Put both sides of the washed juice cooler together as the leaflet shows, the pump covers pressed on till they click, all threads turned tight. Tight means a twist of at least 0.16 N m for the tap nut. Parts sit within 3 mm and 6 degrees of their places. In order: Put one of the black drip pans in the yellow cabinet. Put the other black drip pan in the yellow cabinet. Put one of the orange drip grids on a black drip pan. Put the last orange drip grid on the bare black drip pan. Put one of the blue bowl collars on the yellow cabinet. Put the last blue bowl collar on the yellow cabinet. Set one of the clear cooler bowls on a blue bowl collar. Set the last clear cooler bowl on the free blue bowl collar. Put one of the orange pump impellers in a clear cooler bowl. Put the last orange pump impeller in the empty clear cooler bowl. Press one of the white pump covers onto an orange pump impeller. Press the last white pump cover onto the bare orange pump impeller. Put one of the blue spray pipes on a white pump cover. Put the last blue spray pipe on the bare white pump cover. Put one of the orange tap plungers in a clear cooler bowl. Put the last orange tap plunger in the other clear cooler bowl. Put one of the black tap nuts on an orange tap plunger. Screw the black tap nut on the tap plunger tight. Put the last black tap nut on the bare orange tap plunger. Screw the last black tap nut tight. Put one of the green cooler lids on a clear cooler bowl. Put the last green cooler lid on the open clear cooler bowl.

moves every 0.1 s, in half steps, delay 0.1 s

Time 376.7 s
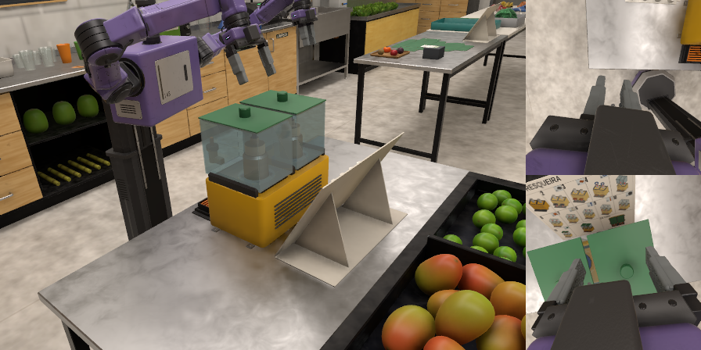C527 R493569519531590470429500429094e398542512 L548577679519596478424500435025e482567738

R438484373e437538466
R438484373e441536470
R439488371e446538474
R438492370e449538477
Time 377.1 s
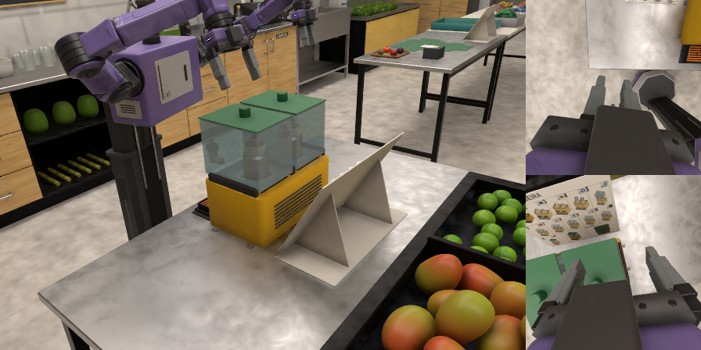C527 R483567499531590470429500429094e388548507 L548577679519596478424500435025e482567738

R438500373e453538481
R440510374e455542482
R442520384
R450532399
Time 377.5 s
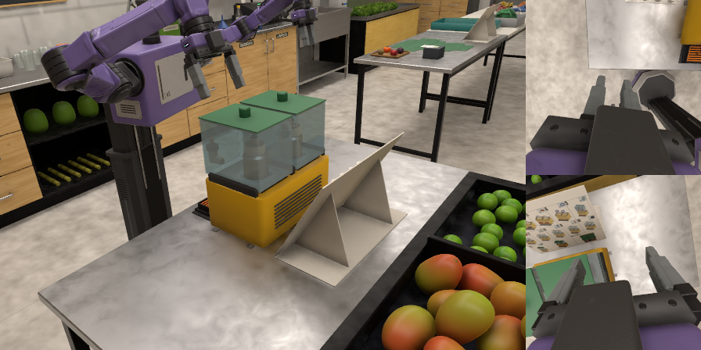C527 R473568479531590470429500429094e381554504 L548577679519596478424500435025e482567738

R462540422
R475542449
R487534473
R495522488
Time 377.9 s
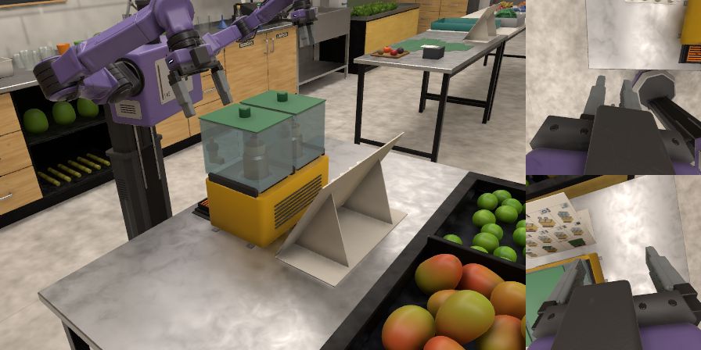C527 R468574469531590470429500429094e377559502 L548577679519596478424500435025e482567738

hold
hold
hold
hold
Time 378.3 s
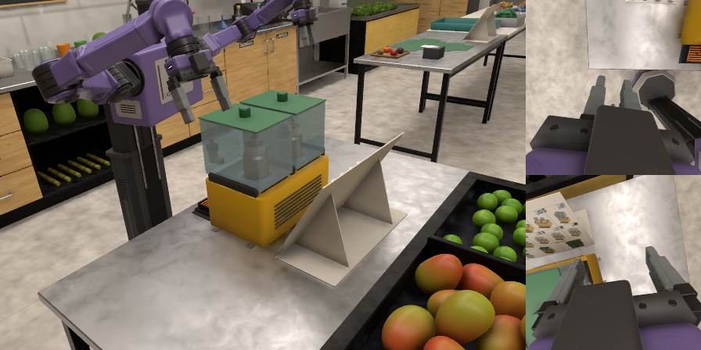C527 R468575469531590469429500429094e376560502 L548577679519596478424500435025e482567738

hold
hold
hold
hold
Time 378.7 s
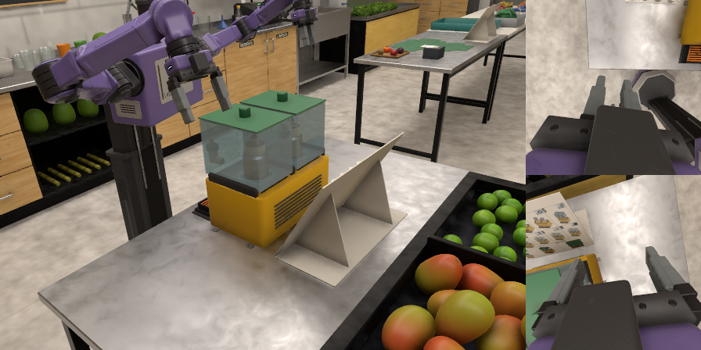C527 R468575469531590469429500429094e376560502 L548577679519596478424500435025e482567738

hold
hold
hold
hold
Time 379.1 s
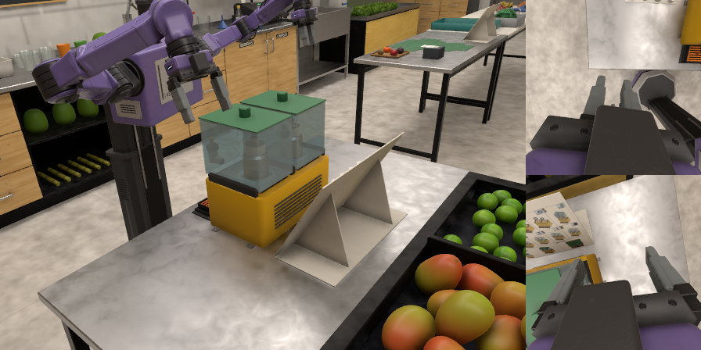C527 R468575469531590469429500429094e376560502 L548577679519596478424500435025e482567738

done
